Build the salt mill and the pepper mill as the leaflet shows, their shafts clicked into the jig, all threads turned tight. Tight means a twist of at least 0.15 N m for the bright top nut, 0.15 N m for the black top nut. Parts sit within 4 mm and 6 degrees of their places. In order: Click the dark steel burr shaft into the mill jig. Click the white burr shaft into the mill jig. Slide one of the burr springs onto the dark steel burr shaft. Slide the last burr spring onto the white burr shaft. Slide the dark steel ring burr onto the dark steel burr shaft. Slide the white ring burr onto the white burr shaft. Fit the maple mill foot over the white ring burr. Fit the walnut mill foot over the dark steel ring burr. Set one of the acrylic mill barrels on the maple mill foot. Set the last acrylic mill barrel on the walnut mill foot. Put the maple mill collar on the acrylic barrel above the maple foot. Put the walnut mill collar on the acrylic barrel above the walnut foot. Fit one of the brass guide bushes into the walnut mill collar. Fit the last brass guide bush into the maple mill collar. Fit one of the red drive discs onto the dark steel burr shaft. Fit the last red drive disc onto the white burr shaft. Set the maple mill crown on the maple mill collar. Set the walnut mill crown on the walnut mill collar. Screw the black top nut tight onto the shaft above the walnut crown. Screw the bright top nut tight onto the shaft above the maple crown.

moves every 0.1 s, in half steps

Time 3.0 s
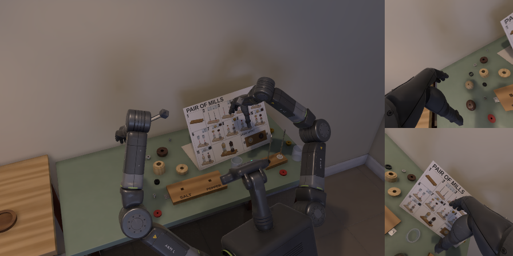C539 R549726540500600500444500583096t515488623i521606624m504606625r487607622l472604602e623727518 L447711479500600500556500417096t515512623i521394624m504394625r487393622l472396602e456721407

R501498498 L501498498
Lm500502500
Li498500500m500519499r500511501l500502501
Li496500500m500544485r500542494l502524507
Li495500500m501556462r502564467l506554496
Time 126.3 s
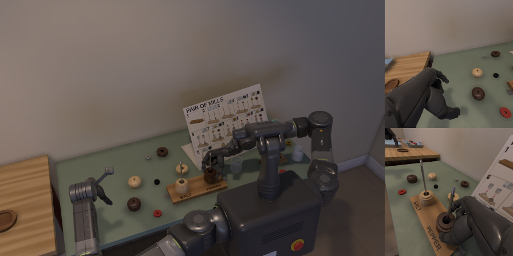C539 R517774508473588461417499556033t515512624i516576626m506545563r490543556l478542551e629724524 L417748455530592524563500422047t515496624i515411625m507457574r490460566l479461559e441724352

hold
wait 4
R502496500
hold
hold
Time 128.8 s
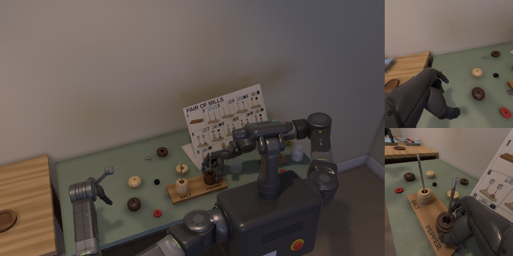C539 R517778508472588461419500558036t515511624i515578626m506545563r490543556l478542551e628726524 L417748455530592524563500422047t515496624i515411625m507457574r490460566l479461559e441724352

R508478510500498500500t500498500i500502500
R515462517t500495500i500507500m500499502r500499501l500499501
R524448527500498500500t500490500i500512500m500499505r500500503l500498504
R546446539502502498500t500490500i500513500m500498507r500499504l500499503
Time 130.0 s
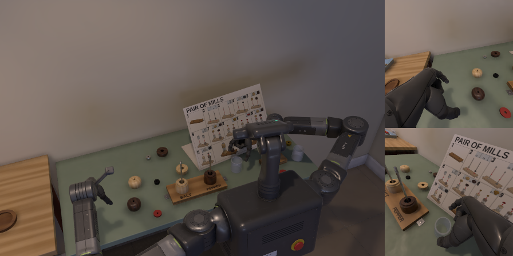C539 R549768531472592472429500570053t515500625i516593626m506543574r490540566l479539560e657721510 L417748455530592524563500422047t515496624i515411625m507457574r490460566l479461559e441724352

Ri499500500
hold
hold
R498510498t500502500i500499500
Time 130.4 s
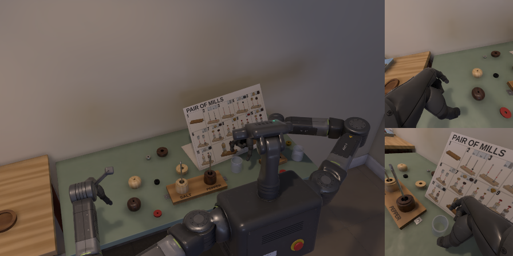C539 R550769532472592472429500571053t515500625i515593626m506543574r490540566l479539560e658721509 L417748455530592524563500422047t515496624i515411625m507457574r490460566l479461559e441724352

R497524495t500504500i500497500
R495540493t500504500
R493544493t500504500i500497500
R495538493t500504500i500497500
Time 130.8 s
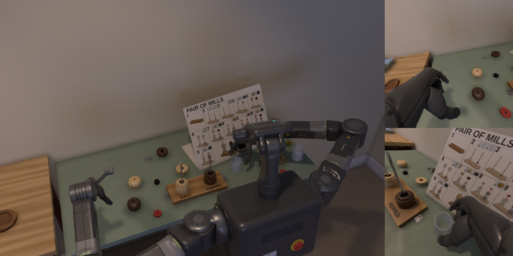C539 R549776530473592472429500571047t515505625i515590626m506543574r490540566l479539560e657723510 L417748455530592524563500422047t515496624i515411625m507457574r490460566l479461559e441724352

R495526493t500504500
R499514496t500504500i500497500
Rt500504500i500497500
Ri500497500
Rt500503500i500497500
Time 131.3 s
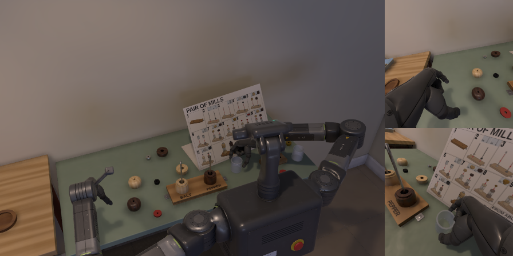C539 R549779530472592472429500571039t515510625i515586626m506543574r490540566l479539560e657725511 L417748455530592524563500422047t515496624i515411625m507457574r490460566l479461559e441724352

Rt500503500i500497500
Rt500503500i500497500
Rt500503500i500496500
Rt500503500i500496500
Rt500503500i500496500
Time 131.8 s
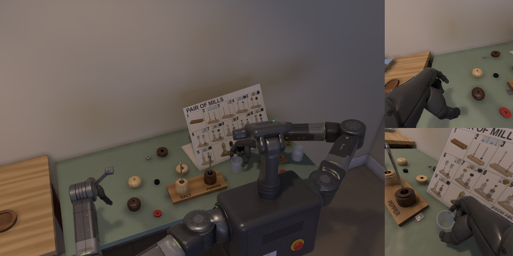C539 R549779530472592472429500571032t515515625i515580626m506543574r490540566l479539560e657725511 L417748455530592524563500422047t515496624i515411625m507457574r490460566l479461559e441724352

Rt500503500i500495500
Rt500504500i500495500
Rt501500500i500499500
Rt501505499i501495499r500500499l500500499
Rt501509499i501491499m500500497r500500497l501500497
Rt500512498i501489498
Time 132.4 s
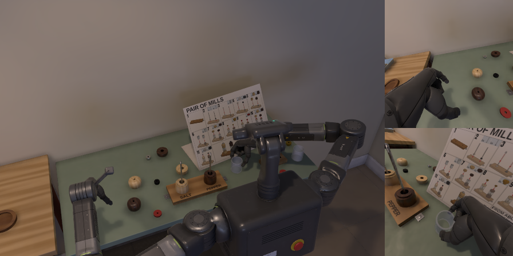C539 R549779530472592472429500571030t515516624i515577625m506543573r490540565l479539559e657725511 L417748455530592524563500422047t515496624i515411625m507457574r490460566l479461559e441724352

Rm500500497r500500497
Rt500513498i501488498m500500497r500500497l501500497
Rm500500497
R502496500m500500497r500500497
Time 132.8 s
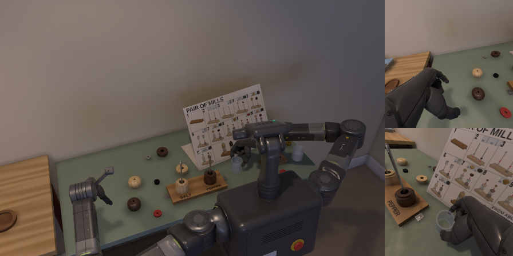C539 R549779530472592472429500571029t515517624i515577625m506544569r490540561l479539555e657725511 L417748455530592524563500422047t515496624i515411625m507457574r490460566l479461559e441724352

R502490500m500500497r500500497l500500498
R500480500
R496460499m500500497r500501498l500501498
R491438496
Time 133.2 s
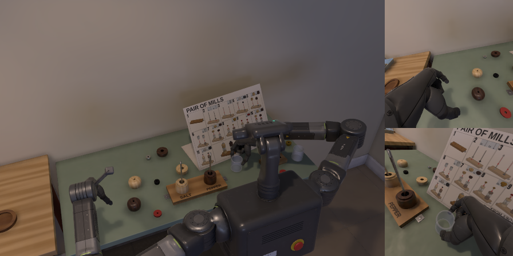C539 R548775530472592472430500571029t514517624i515577625m506544566r491540558l479539553e657724511 L417748455530592524563500422047t515496624i515411625m507457574r490460566l479461559e441724352

R477416490e484460507
R466402484m500501498r499501499l500501499
R455394480
R449394477
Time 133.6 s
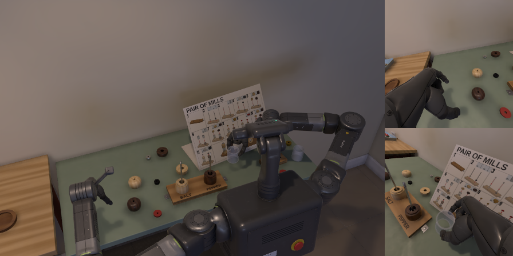C539 R543758527472592473430500571029t514517624i515577625m506544563r490541557l479541552e652716513 L417748455530592524563500422047t515496624i515411625m507457574r490460566l479461559e441724352

R443394475t501512498r500501499l500501499
R440396473e438440517
R433400467e428432513
R429406465
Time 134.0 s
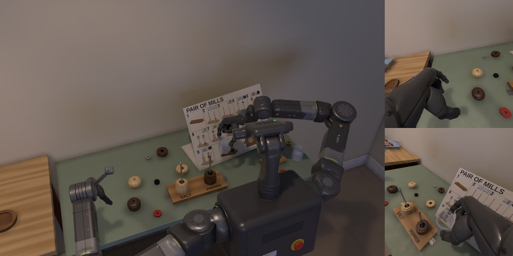C539 R531738522473592472429500571029t515517624i515577625m506545563r490542556l478542551e641705516 L417748455530592524563500422047t515496624i515411625m507457574r490460566l479461559e441723351

R422418461
R416428458
R409444453
R404458446
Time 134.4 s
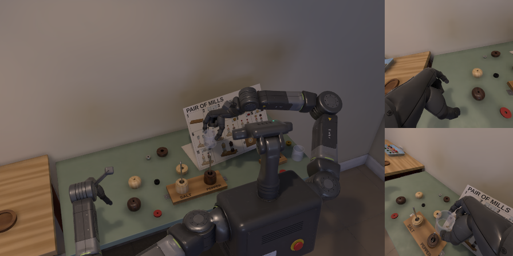C539 R515725514473592472429501571029t515517624i515577625m506545563r490542556l478542551e624694517 L417748455530592524563500422047t515496624i515411625m507457574r490460566l479461559e441724352

R401476441e394456491
R401494439e395462485
R408510438
R417524444
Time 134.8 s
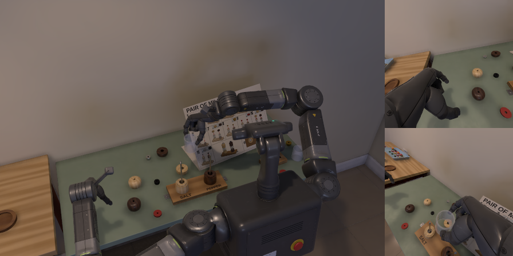C539 R496723502473592472429501571029t515517624i515577625m506545563r490542556l478542551e604687515 L417748455530592524563500422047t515496624i515411625m507457574r490460566l479461559e441724352

R440530459
R466534473
R488526488
R499518496
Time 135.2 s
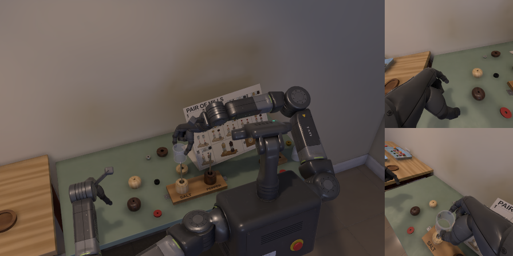C539 R487729496473592472429500571029t515517624i515577625m506545563r490542556l478542551e595688514 L417748455530592524563500422047t515496624i515411625m507457574r490460566l479461559e441724352

R502508500
R502504500
hold
hold
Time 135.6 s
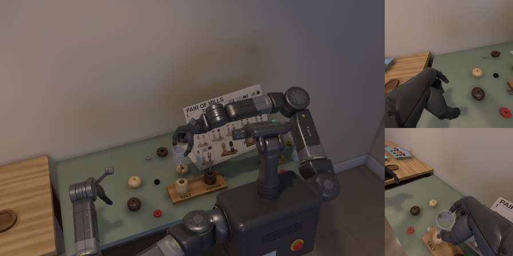C539 R487731496473592472429500571029t515517624i515577625m506545563r490542556l478542551e595688515 L417748455530592524563500422047t515496624i515411625m507457574r490460566l479461559e441724352

hold
R504500501
R506506501
R508524501
R508544501
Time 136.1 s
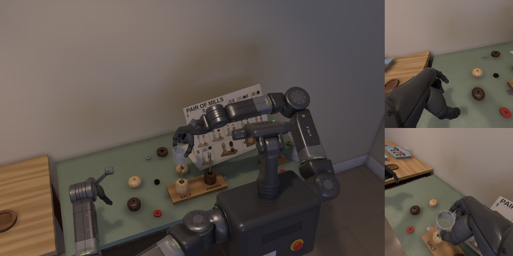C539 R487732496473592472429500571029t515517624i515577625m506545563r490542556l478542551e595689515 L417748455530592524563500422047t515496624i515411625m507457574r490460566l479461559e441724352

R506568501
R504580501e490524510
R502588500e488530512
R502586498
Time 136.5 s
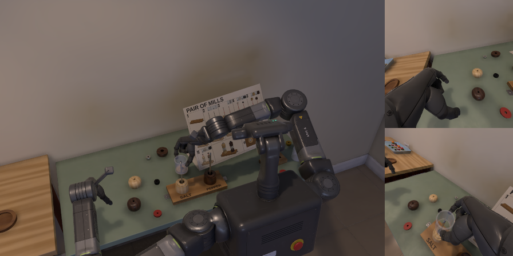C539 R488746496472592472429500571029t515517624i515577625m506545563r490542556l478542551e594694517 L417748455530592524563500422047t515496624i515411625m507457574r490460566l479461559e441724352

R502582498
R502566500
R502544500
R504522501
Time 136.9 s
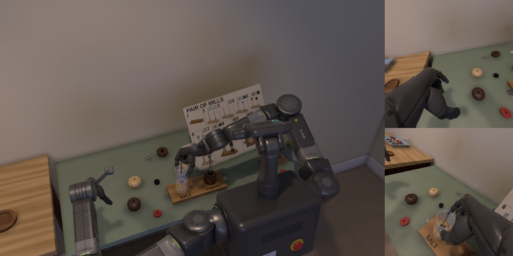C539 R488760496473592472429500571029t515517624i515577625m506545563r490542556l478542551e592701520 L417748455530592524563500422047t515496624i515411625m507457574r490460566l479461559e441724352

R502506498
R502502500
hold
hold
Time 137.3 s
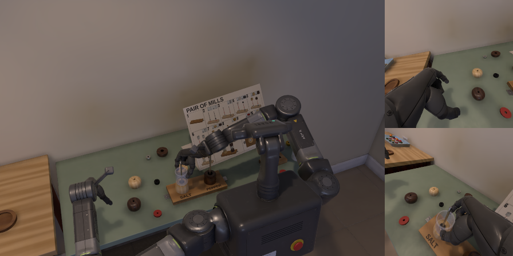C539 R488762496473592472429500571029t515517624i515577625m506545563r490542556l478542551e592702520 L417748455530592524563500422047t515496624i515411625m507457574r490460566l479461559e441724352

hold
Rt502512499r500501499
R504498499
R504502499
R502506498
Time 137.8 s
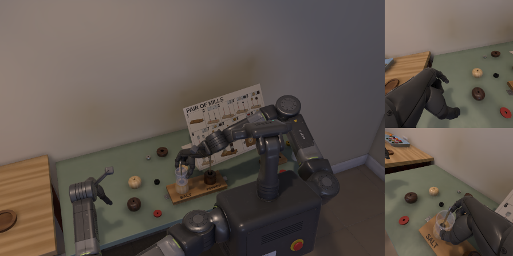C539 R488762496472592472429500571029t515517625i515577625m506545563r490543556l478542551e592702520 L417748455530592524563500422047t515496624i515411625m507457574r490460566l479461559e441724352

R502510498
R502508498
R502506500
R502502500
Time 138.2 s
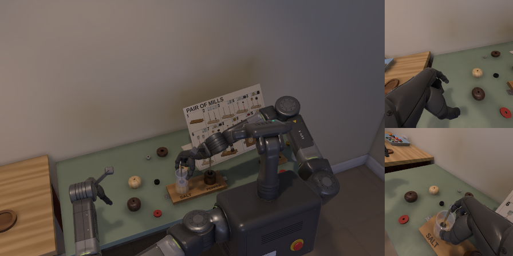C539 R488764496473592472429500571029t516517625i515577625m506545563r490543556l478542551e591703520 L417748455530592524563500422047t515496624i515411625m507457574r490460566l479461559e441724352

hold
hold
R504498501500504500500t500510499i501490499
R502498500500506500500t500504500i500496500
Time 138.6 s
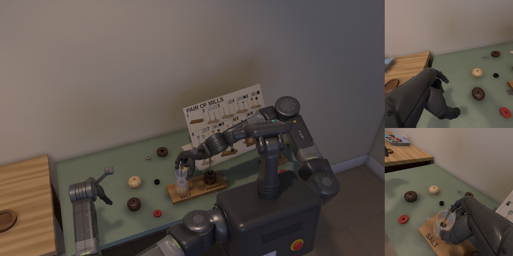C539 R488764496472592472430500571029t515517625i515577625m506545563r490543556l478542551e591703520 L417748455530592524563500422047t515496624i515411625m507457574r490460566l479461559e441724352

R502498500502506500500t500499500i500501500
Rt500499500i500501500
R506490501500500500500t500498500i500502500
R509480506t500498500i500502500
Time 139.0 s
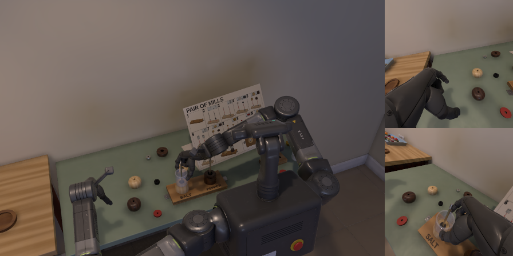C539 R488764496472592474432500573032t515515625i515579625m506545563r490543556l478542551e591703520 L417748455530592524563500422047t515496624i515411625m507457574r490460566l479461559e441724352

R516460511500498500500t500495500i500505500m500500501r500500501l500500501
R523446516500498500500t500490500i500510500m500499505r500498504l500499503
R543432522500502500500t500487500i501513500m500498507r500499504l501497504e552460493
R562428530500508500500m500499507r500498507l501498505e567460492
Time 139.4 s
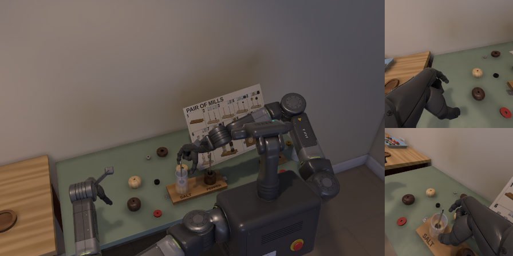C539 R492755499472592473431500573045t515506625i515589626m506543567r490541559l478540553e597698520 L417748455530592524563500422047t515496624i515411625m507457574r490460566l479461559e441724352

R581430533500514500500m500500506l500499503e585460489
R595434536500518500500i500501500m500501504r500500504l500500502
R607438540500522500500r500500502l500500502
R611444541502522500500m500500502r500500502
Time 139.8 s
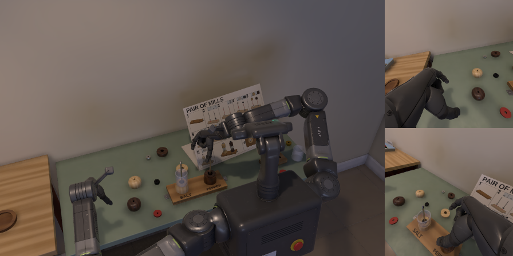C539 R508742506469592477440500580054t515500625i515594626m506544573r490541564l478539557e616692517 L417748455530592524563500422047t515496624i515411625m507457574r490460566l479461559e441724352

R612454543500524500500l500500502
R614462543500524500500l500500502e611500469
R618474544500524500500e612508464
R620482542500524500500
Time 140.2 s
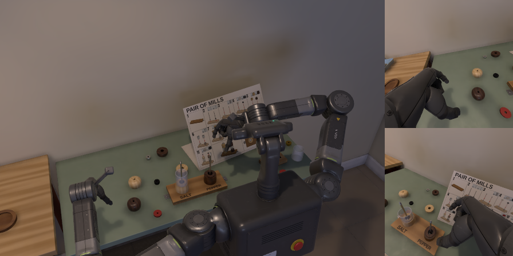C539 R530735514465592483453499588053t515500625i515593626m506543574r490540566l478539559e638692512 L417748455530592524563500422047t515496624i515411625m507457574r490460566l479461559e441724352

R620492542500524498500
R622500545500526498500
R620508544500524498500
R618516542498524500500e593554446
